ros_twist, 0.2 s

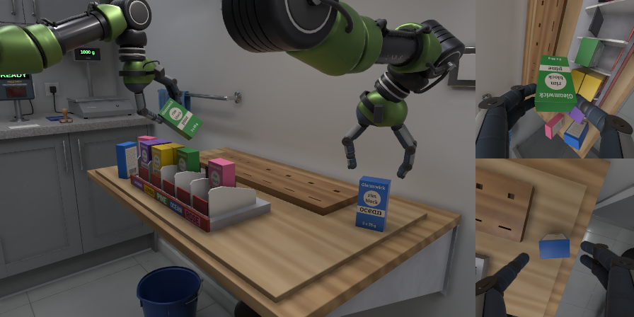R 625 -180 149, 13 5 -99, 38 -92 0, 78, tips 0 -48 145, 12 48 147, -12 47 147. L 391 279 238, 62 9 -78, -76 -14 -63, 51, tips 0 34 145, 12 -34 146, -12 -33 146. Base. Camera -16 -538 338, 60 76 -25, 79 -62 0

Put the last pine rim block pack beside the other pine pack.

right_twist: {linear: {x: 0.001, y: -0.001, z: -0.003}, angular: {x: 0.02, y: -0.01, z: -0.05}}
right_gripper: {position: 0.079}
right_thumb: {thumb_x: 0.000, thumb_y: 0.000, thumb_z: 0.000}
right_index: {index_x: 0.000, index_y: 0.000, index_z: 0.000}
right_middle: {middle_x: 0.000, middle_y: 0.000, middle_z: 0.000}
left_twist: {linear: {x: -0.085, y: -0.106, z: 0.053}, angular: {x: 1.10, y: 0.24, z: -1.70}}
left_gripper: {position: 0.036}
left_thumb: {thumb_x: 0.000, thumb_y: 0.000, thumb_z: 0.000}
left_index: {index_x: 0.000, index_y: 0.000, index_z: 0.000}
left_middle: {middle_x: 0.000, middle_y: 0.000, middle_z: 0.000}
cmd_vel: {linear: {x: 0.000, y: 0.000}, angular: {z: 0.00}}
